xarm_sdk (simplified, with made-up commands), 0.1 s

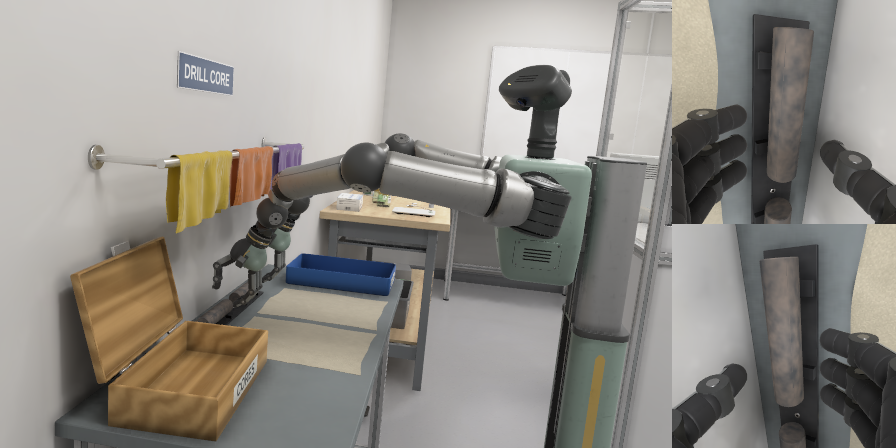R 775 -98 98, 44 1 -90, -90 -4 -44, 53, tips 0 -36 145, 23 34 147, 0 34 147, -23 34 147. L 766 121 93, 43 1 -90, 90 3 43, 53, tips 0 36 144, 23 -35 146, 0 -35 146, -23 -35 146. Base. Camera 209 1460 534, 21 -96 -17, -97 -23 7
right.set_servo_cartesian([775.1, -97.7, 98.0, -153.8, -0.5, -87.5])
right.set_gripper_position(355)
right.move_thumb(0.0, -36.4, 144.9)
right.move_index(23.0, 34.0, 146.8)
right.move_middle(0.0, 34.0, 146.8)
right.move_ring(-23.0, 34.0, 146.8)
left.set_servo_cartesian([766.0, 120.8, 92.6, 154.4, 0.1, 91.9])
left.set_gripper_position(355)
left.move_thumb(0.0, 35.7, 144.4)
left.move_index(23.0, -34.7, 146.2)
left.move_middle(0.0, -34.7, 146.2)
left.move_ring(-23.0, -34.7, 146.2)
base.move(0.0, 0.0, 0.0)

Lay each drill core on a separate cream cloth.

right.set_servo_cartesian([783.5, -97.0, 79.2, -153.8, -0.5, -87.5])
right.set_gripper_position(286)
right.move_thumb(0.0, -31.1, 143.9)
right.move_index(23.0, 30.8, 146.3)
right.move_middle(0.0, 30.8, 146.3)
right.move_ring(-23.0, 30.8, 146.3)
left.set_servo_cartesian([776.7, 120.3, 75.0, 154.3, 0.1, 91.9])
left.set_gripper_position(314)
left.move_thumb(0.0, 31.2, 144.3)
left.move_index(23.0, -31.8, 145.7)
left.move_middle(0.0, -31.8, 145.7)
left.move_ring(-23.0, -31.8, 145.7)
